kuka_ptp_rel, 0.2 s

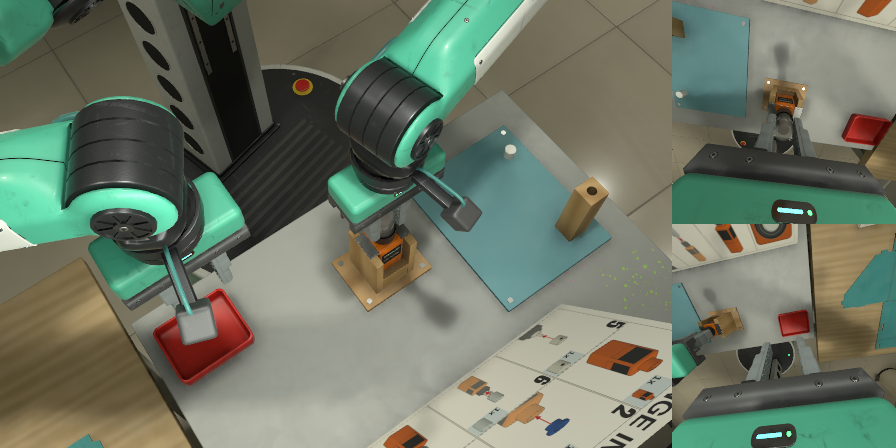R joints 142 78 -122 125 -72 99 -120, 415 -395 249, 0 1 -100, -25 -97 -1, 36. L joints 103 -8 -99 85 -77 80 -104, 472 -196 134, 0 -1 -100, -25 -97 1, 24. Torso joints 562. Camera 681 -474 856, -31 30 -90, 76 65 -4

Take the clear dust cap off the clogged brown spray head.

L: PTP_REL {A1 0.61, A2 0.16, A3 0.63, A4 -0.01, A5 0.53, A6 0.64, A7 -0.11}
L: GRIP(0.0)
